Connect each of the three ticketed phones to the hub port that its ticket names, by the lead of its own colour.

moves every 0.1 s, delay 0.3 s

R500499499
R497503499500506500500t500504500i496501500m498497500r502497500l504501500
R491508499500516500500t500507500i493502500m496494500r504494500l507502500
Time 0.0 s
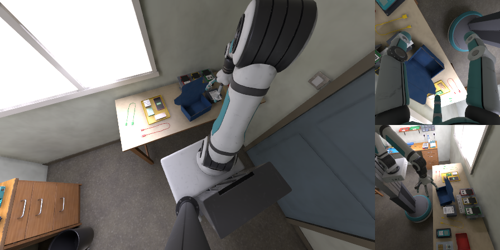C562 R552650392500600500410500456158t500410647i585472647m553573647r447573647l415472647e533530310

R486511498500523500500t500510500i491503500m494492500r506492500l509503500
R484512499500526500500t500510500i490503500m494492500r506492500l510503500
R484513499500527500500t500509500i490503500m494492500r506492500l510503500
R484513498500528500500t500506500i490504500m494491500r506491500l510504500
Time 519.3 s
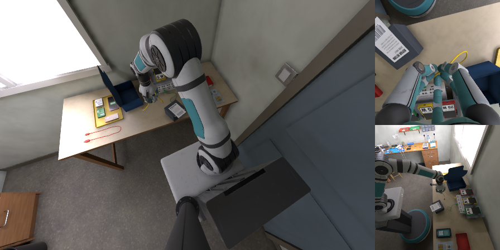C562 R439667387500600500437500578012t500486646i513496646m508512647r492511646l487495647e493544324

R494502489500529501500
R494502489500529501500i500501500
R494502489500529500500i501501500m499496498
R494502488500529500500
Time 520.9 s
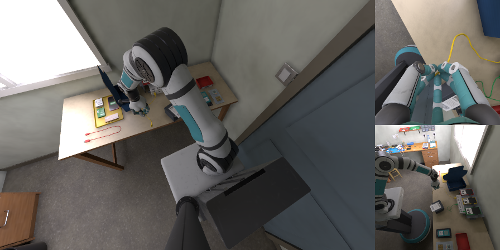C562 R424677367500600500585500553012t500486646i513496646m508511647r492512647l487496647e484546318

R490514484500528500500
R489516485500526500500
R491518487500521500500
R492518489500516501500i502502501r498497500
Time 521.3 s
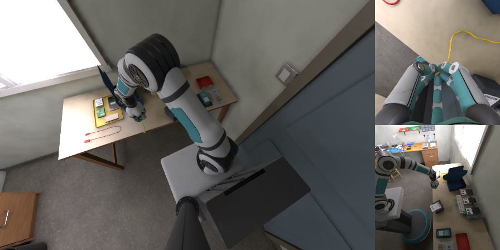C562 R419682360500600500599500513012t500486646i513496646m508511646r492511646l487496646e479549317

R494519492500510501500m499497499
R495519494500505500500
R496520494500502500500
R497519494500501501500
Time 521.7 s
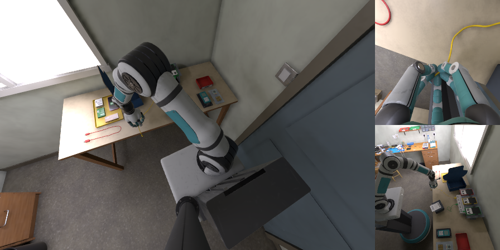C562 R415690355500600500598500481012t500486646i513496646m508511646r492511646l487496646e474553317

R499511497
R500503499r497498500
Rm500497499
hold
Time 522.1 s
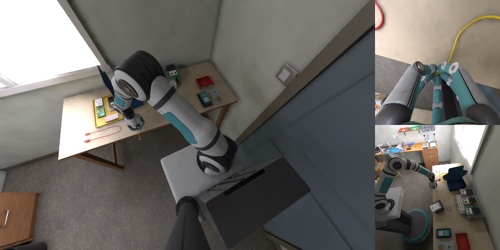C562 R412699352500600500597500476011t500486646i513496647m508511647r492511646l487495647e469558318

Rr497499500
Rl503503499
R501499500i503502501
R497503501l503503499
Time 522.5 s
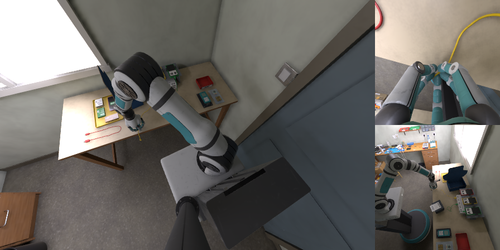C562 R412700352500600500597500476011t500486646i513496647m508511647r492511646l487495647e468559318

R493508502
R490511503
R490511504
R490510505
